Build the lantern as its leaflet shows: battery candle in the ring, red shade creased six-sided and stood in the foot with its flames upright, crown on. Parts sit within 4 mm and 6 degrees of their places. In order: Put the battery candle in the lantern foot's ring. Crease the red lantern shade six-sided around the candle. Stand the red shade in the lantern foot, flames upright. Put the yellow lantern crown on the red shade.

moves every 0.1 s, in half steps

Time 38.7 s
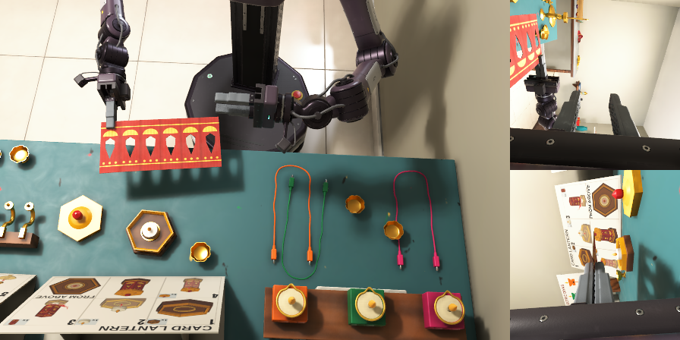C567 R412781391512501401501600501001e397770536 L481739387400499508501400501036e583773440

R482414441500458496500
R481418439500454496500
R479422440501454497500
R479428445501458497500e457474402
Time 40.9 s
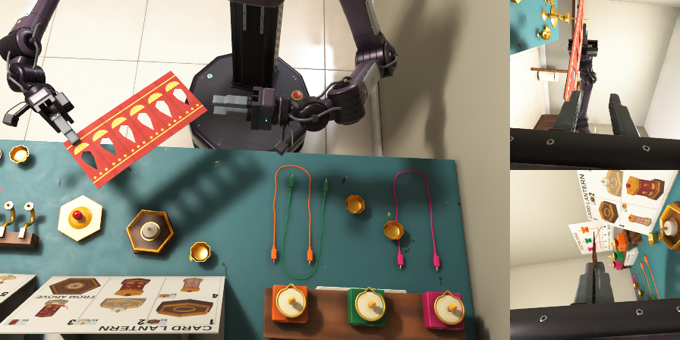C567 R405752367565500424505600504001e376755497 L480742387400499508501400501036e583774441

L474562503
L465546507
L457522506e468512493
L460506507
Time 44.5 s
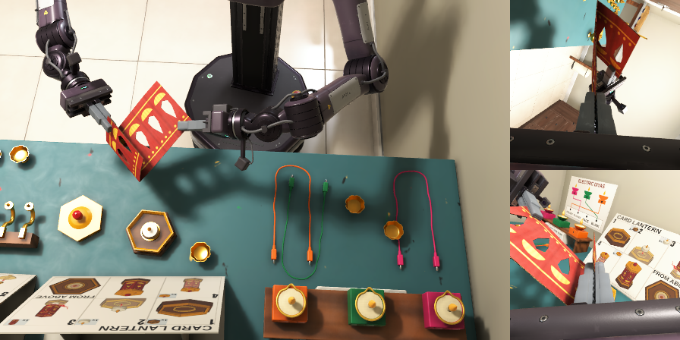C567 R420760380565500424429465439001e369740510 L460756381407533513464412470001e572762422

R464482470524500470500 L517496513493500508500
R473504478507502492500 L514498513498500504500
R488524491485502518500 L512500509502500496500
R497538499474502534500 L510500508507500492500e506486490
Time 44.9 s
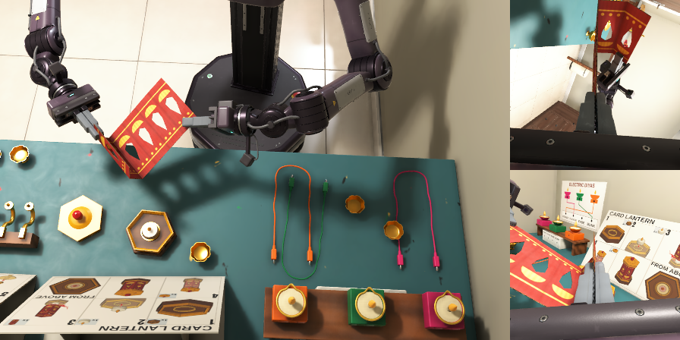C567 R414760375565500424427472438001e370743506 L463756384406532512466411471001e575763424

R502546503469502541500 L508500507508500490500e508480486
R508552507469502541500 L508502507508500490500e506480487
R510552508469502539500 L508502507508500490500e505480488
R510544508475502533500 L508502507505500493500
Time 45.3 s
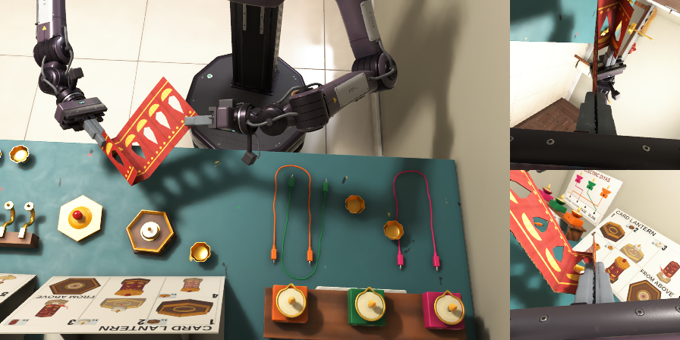C567 R415772376565500424440438449001e371746505 L464757385409538515460416465001e577759422

R508530507484502523500 L506500506504500495500
R507516505493502511500
R504502502
R499490498509502492500 L503498501497500502500
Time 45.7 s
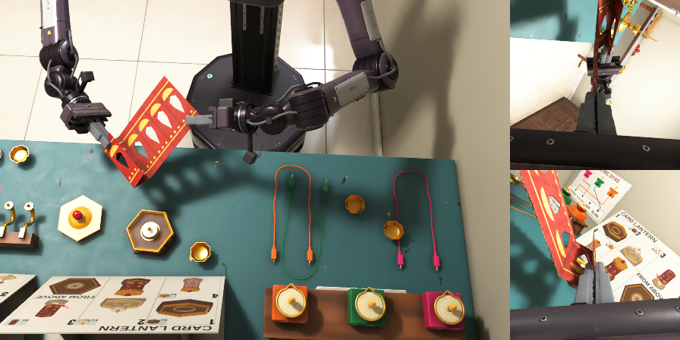C567 R416776377565500424447428455001e372747505 L464757385409539516458417463001e577759421

R494478494518500480535 L503496501496500505500
R490466492526500469500 L501496502493500508500
R490458492532500460500 L501494502492500510500
R489456493535500456500 L501494502491500512500
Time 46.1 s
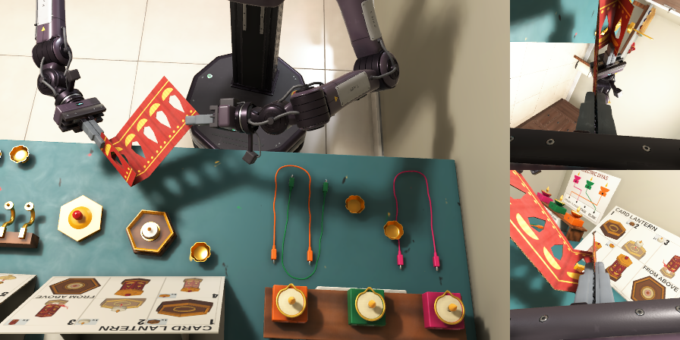C567 R414770375565500424433452443003e371746505 L464757385408536514462413468001e578760423

R490458492535502456500 L502496499491500512500
R492464493535500456500 L502496499491500512500
R495468496537500455500 L501494502491500512500
R497480499537500455500 L502494503490500511500
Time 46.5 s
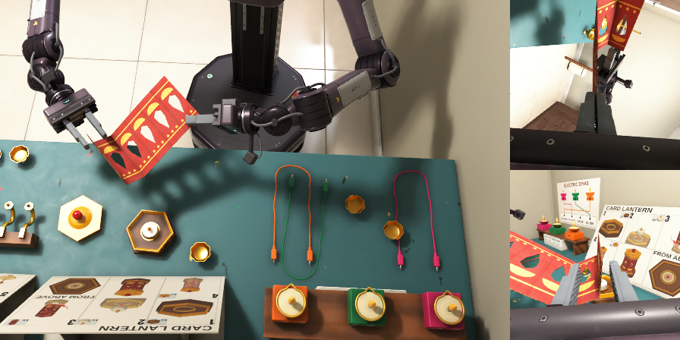C567 R412763373565500424424488436036e371746505 L464756385405529512469409473001e580763426

R501492502535500456500 L504494502490500511500
R504496502535500456500 L503494501491500512500
R505496504535500456500 L503496501493500511500
R506496506535500456500 L501494502493500511500
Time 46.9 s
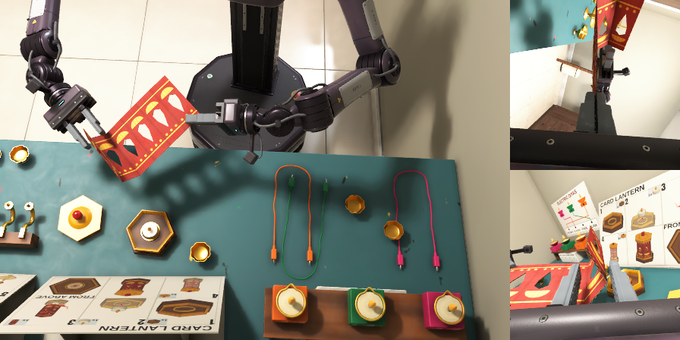C567 R412761373565500424429537440036e372748505 L464755385403521510477405481001e581765429

R508494507535500456500 L500494500491500512500
R510492508536500458500 L499494498490500511500
R510492508538500457500 L499496498490500511500
R510490508537500455500 L497496499491500512500
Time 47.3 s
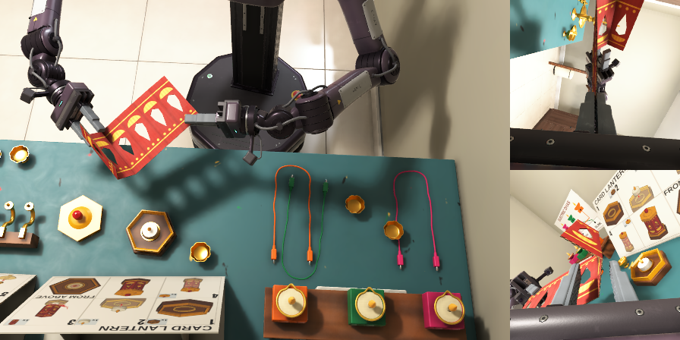C567 R413760375565500424445569453036e373750506 L464754384401515509484402487001e581767431

R512488509535500456500e511522503 L496494498491500512500
R513486511535500456500 L496494498493500511500
R513484511535500456500 L495494496493500511500
R514482513535500456500 L495494496490500511500
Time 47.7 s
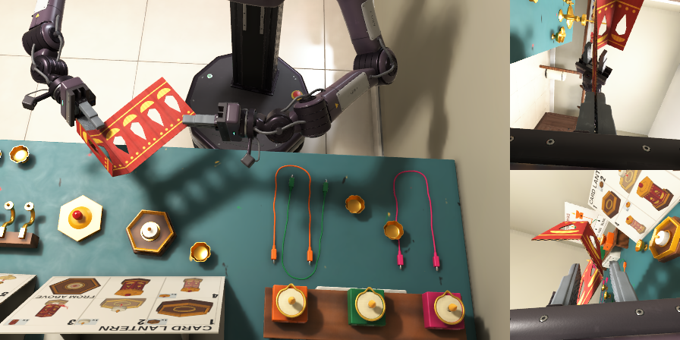C567 R416757376565500424477595480036e375754508 L462753383400506508494400494001e580769432

R514482513534500459500 L496494498490500511500
R512482509527500468500 L497496499493500508500
R510486508519500477500 L499498498495500507500
R505492504511500487500 L500498500
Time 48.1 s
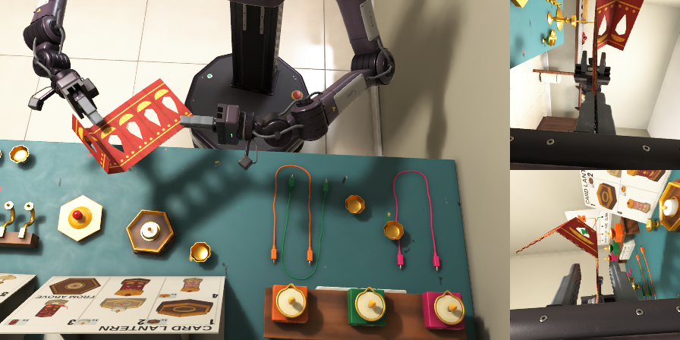C567 R418754378565500424501600501036e376756509 L461753382400500508500400500001e579770433

R504498502 L501498502
hold
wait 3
L502498503
hold
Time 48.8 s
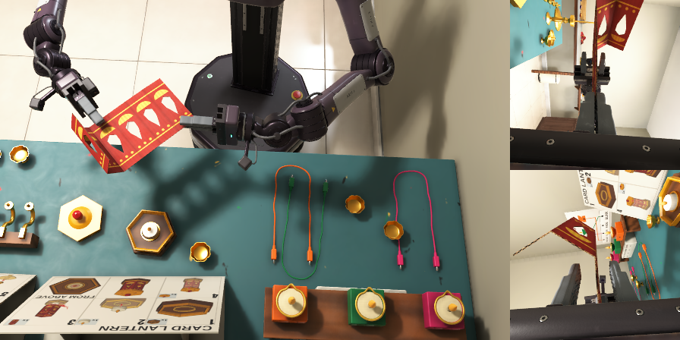C567 R418754378565500424503600503036e377756509 L461752382400499508501400501001e579770433

L504498502
hold
hold
R501498502500500500464
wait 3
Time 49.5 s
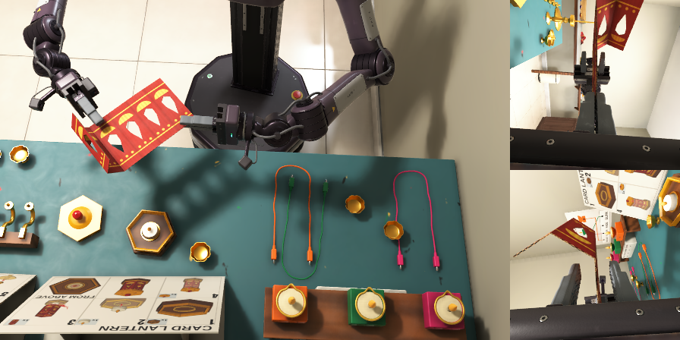C567 R418754378565500424503600503036e377756509 L461752382400499508501400501001e579770433

hold
hold
hold
hold
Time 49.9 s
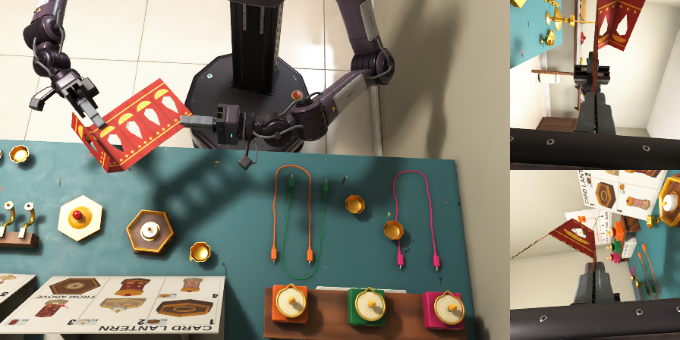C567 R418754378565500424503600503001e377756509 L461752382400499508501400501001e579770433

R504498502498500501500
R504498502492500510500 L501498502501500497500
R504500502483500519500 L501500502504500495500
R505502504476500530500 L501502502508500493500
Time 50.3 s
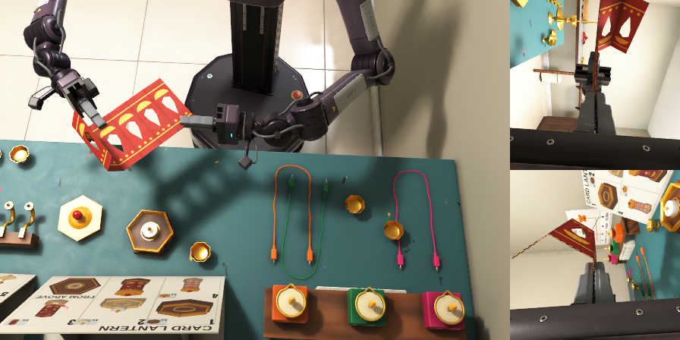C567 R418753378565500424499600498001e376755510 L461752382400501508499400500001e579770432

R505504504469500539500 L501502502508500490500
R505506504466500541500 L500500500508500490500
R505506504466500541500 L500502500508500490500
R506506506467500542500 L500502500508500490500
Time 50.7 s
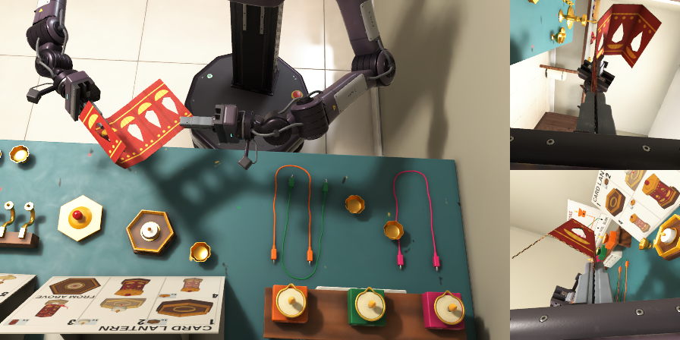C567 R418755379565500424467590472001e374752510 L461753382401508509491401492001e579768430

R508506507467500542500 L500502500507500489500
R508508507465500544500 L500502500507500489500
R510508508465498544500 L498502501508498490500
R510508508467498542500 L498502501508498490500
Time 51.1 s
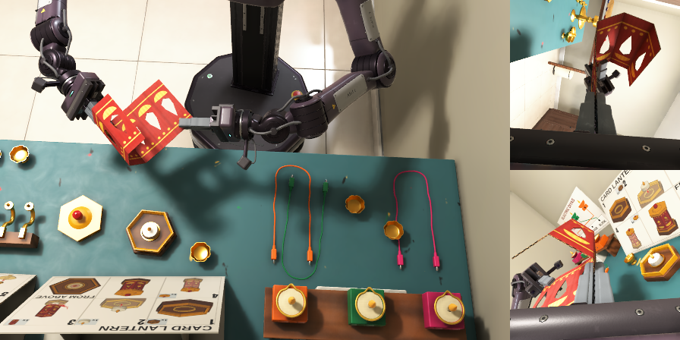C567 R419757380565500424442565451001e373749511 L460754382402515509483402486001e578766428

R511508510466500541500 L499502498508500490500
R512510509466500541500 L499502498508500490500
R512512509467500542500 L499502498507500489500
R512512512465500544500 L498502501507500489500
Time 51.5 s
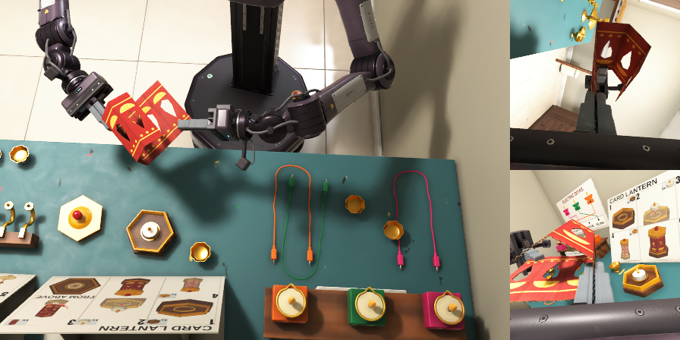C567 R421760381564500424427528438001e372746512 L460755381403523511476405479001e577763425

R513514511466500541500 L498502501508500490500
R513516511466500541500 L500500500508500490500
R513514511468500540500 L500502500508500490500
R511512510475500533500 L500502500507500492500
